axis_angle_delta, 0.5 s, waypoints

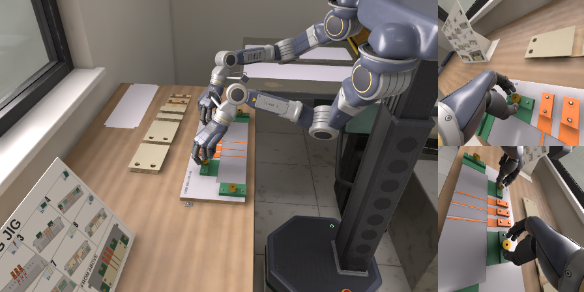R 519 -114 879, -1 -1 -100, 50 87 -1, 28, tips 14 25 124, 24 68 126, 6 68 125, -10 39 64, -22 39 58. L 518 114 880, 0 0 -100, -73 -68 0, 26, tips 14 -26 124, 24 -68 126, 7 -68 125, -10 -40 65, -21 -39 57. Base. Camera 397 978 1578, 7 -80 -60, -100 -9 1

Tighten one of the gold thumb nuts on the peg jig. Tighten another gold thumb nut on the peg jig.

right position: 0.2 0.0 0.0; rotation: 0.01 0.01 1.00 53.4; thumb: 0.0 0.0 0.0; index: 0.0 -0.1 0.0; middle: 0.0 0.0 0.0; ring: 0.0 0.1 0.2; little: 0.0 0.0 0.1
left position: 0.2 0.0 -0.2; rotation: 0.01 0.00 1.00 60.3; gripper: 2.7; thumb: 0.0 0.0 0.0; index: 0.0 0.0 0.0; middle: 0.0 0.0 0.0; ring: 0.0 0.0 0.1; little: 0.0 0.0 0.2
base: 0.0 0.0 0.0
